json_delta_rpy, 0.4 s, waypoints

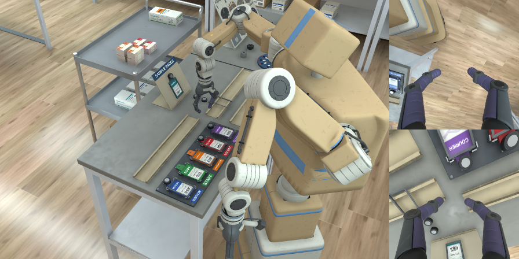R 267 -491 69, 0 0 -100, 88 47 0, 42, tips 0 -30 146, 0 29 147. L 324 332 226, 0 0 -100, 22 98 0, 53, tips 0 35 146, 0 -35 147. Base. Camera 493 925 1204, -9 -74 -66, -99 13 0

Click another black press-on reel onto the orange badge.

{"right": {"position": {"x": -21.0, "y": -137.3, "z": -15.8}, "rotation": {"roll": -0.2, "pitch": 0.0, "yaw": -13.1}, "thumb": {"thumb_x": 0.0, "thumb_y": -0.2, "thumb_z": 0.1}, "index": {"index_x": 0.0, "index_y": 0.4, "index_z": 0.2}}, "left": {"position": {"x": 0.1, "y": -0.1, "z": -0.1}, "thumb": {"thumb_x": 0.0, "thumb_y": -0.1, "thumb_z": 0.1}, "index": {"index_x": 0.0, "index_y": -0.7, "index_z": 0.0}}, "base": {"forward": -0.1, "left": 0.1, "turn_left": 0.0}}
